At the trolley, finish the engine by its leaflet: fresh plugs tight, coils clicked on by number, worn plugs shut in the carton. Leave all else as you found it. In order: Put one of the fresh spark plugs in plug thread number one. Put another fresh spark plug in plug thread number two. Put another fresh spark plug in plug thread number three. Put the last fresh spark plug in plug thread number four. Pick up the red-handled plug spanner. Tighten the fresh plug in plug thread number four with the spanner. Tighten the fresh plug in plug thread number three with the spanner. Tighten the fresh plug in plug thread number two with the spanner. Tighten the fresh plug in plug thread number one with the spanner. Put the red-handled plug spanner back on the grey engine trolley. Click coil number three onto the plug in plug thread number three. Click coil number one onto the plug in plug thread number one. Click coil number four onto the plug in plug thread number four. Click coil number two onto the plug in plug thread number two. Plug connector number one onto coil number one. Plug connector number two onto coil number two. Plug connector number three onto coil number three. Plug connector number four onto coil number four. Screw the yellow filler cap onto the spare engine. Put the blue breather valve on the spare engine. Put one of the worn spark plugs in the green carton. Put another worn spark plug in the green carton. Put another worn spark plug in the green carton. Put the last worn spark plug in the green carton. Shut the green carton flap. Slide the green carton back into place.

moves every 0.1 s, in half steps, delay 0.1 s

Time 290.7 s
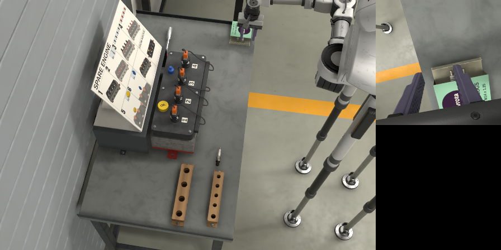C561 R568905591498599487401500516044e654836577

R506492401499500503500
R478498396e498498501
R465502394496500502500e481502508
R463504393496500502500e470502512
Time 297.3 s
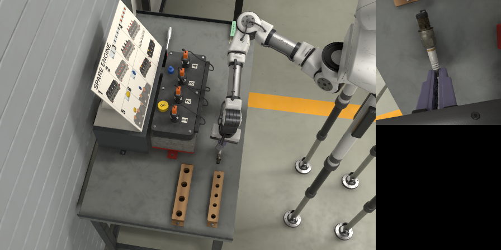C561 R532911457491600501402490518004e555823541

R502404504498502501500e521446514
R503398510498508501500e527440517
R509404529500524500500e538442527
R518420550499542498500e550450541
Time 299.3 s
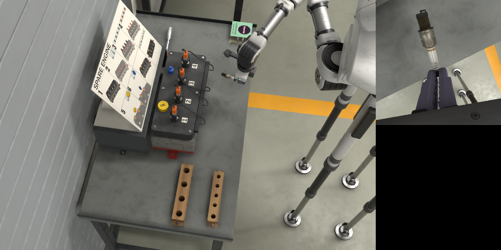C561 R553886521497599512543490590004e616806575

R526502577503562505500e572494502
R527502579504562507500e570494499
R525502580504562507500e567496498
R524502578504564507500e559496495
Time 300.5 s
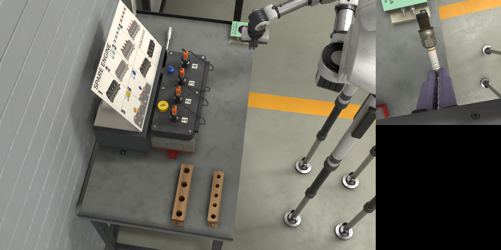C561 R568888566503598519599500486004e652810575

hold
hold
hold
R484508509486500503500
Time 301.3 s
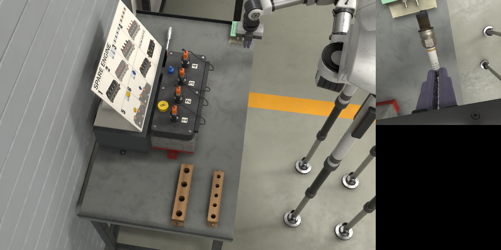C561 R561892570499600494599500486004e652819577

R440528532441500509500e445580516
R449526532444500510500
R462524534447500508500
R479524532460500506500
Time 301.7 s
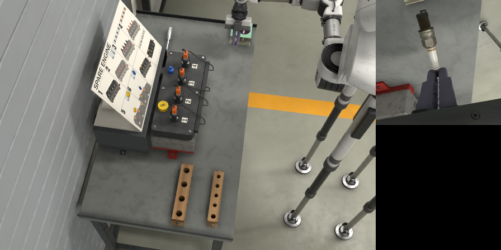C561 R549897577494588453599500486004e641836580

R496526530473500505500
R504524525
R503522519502500499500
R503524514512500498500
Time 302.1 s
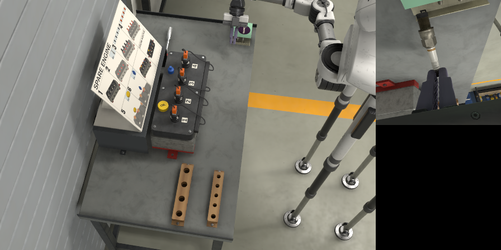C561 R548902582491579439599500486004e635846579

R501524511515500499500
R502514508511500499500
Re498490501
R500500500
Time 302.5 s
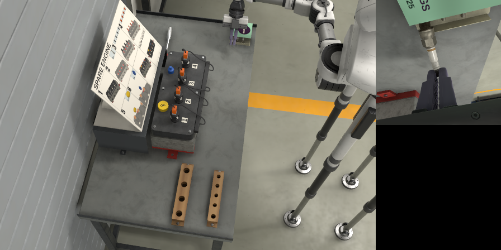C561 R548906584492584446599500486004e635846579

hold
hold
hold
R500508504511500499500
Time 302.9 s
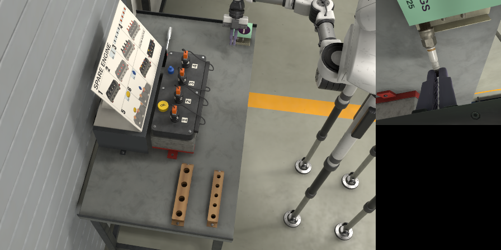C561 R548906584492584446599500486004e635845579

R501514511521500498500
R501516511525500496500
R501514506523500497500
R499510503515500499500
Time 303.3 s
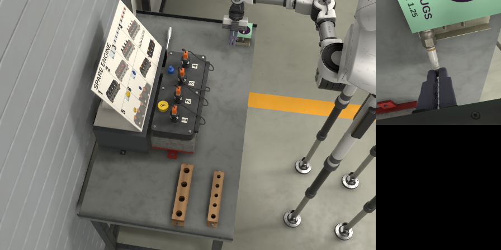C561 R548909586494590458599500486004e636843580

hold
hold
hold
R501508506514500497509
R503516514528500496500e505476502
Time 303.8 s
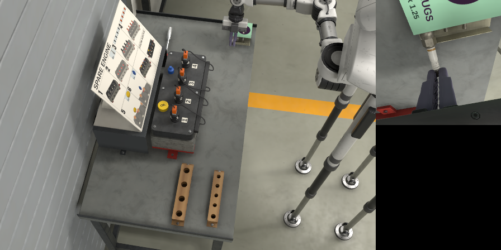C561 R548910586494592462599500486004e636842580

R502516521528500496500e501476502
R505512529521500498500e496484502
R504510532515500499500e498488501
R505508534511500499500
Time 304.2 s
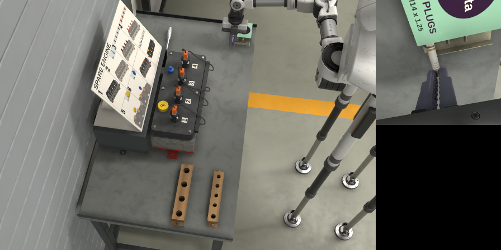C561 R549914591497598479599500486005e636837580

R505508531511500499509
R505508529511500499500
R503504519
R499500507502500499500
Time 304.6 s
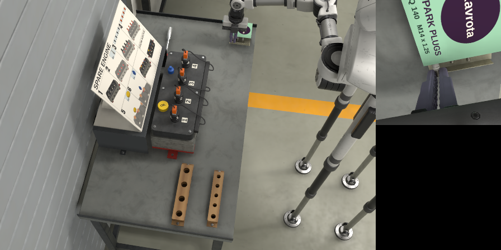C561 R550915597498599486599500486005e636837580

hold
R500500500
R502500499500500500510
hold
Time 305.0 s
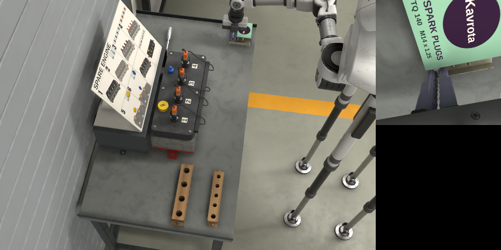C561 R550915597498599487599500486005e636837580

R500500500
hold
hold
hold
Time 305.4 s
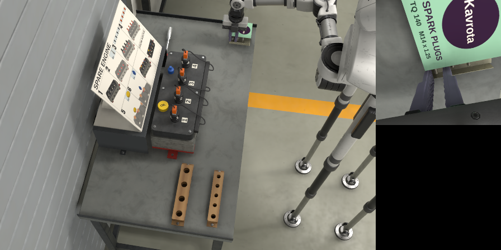C561 R550915598498599487599500486015e636837580

hold
R497480490500500500529
R498458483
R499444485
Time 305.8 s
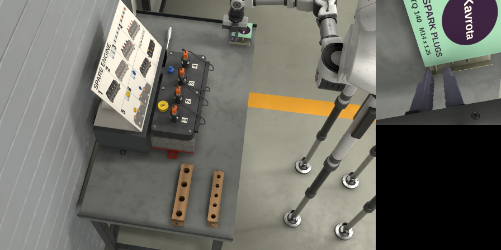C561 R550913596498599486599500486015e636836580

R500450491
R501468497e500478500
hold
R500500500
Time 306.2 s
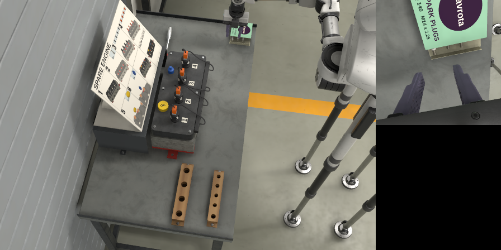C561 R550904595498599487599500486044e637831580

hold
hold
R500500500
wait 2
B504499495
B516495482
B531490463
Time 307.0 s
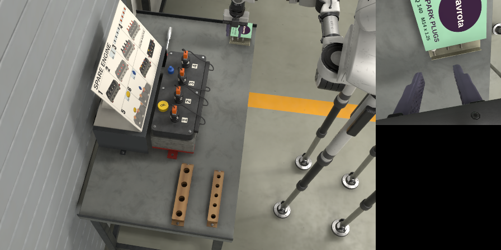C561 R550904598498599487599500485044e637831582

B544486448
B549484443
B546486448
B534490461
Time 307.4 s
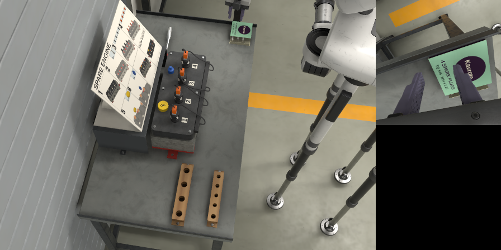C561 R554904626496599487596500471044e638831596

B517495479
hold
hold
hold
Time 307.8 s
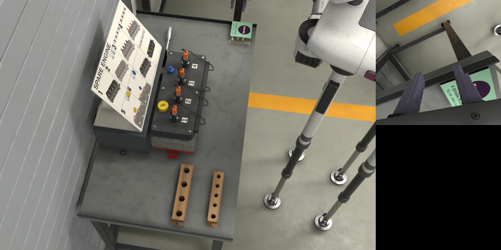C561 R557904637495599487594500466044e639831604

hold
hold
hold
R482500491503484503500
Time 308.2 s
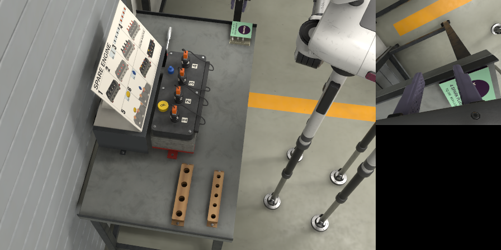C561 R557904636495599487594500466044e640831604

R462500483502466506500
R442500475503450510500
R434498472505440512500e464510510
R430498470508436512500e459506511
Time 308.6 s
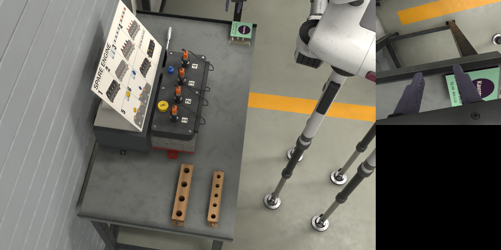C561 R548904633493599488599506492044e636833605

R430498470509436511500e457502511
R430498470508438509500
R430498470506438510500
R430498470508438512500
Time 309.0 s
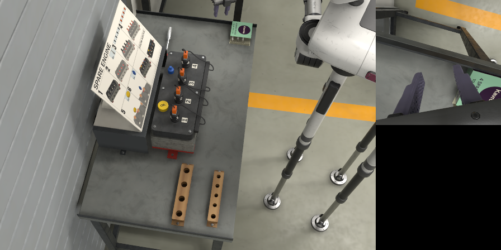C561 R534904626491599490592512537044e627834607

R430498470510436512500e454504505
R432498469511436509500
R432498469511438509500
R430498470511438509500
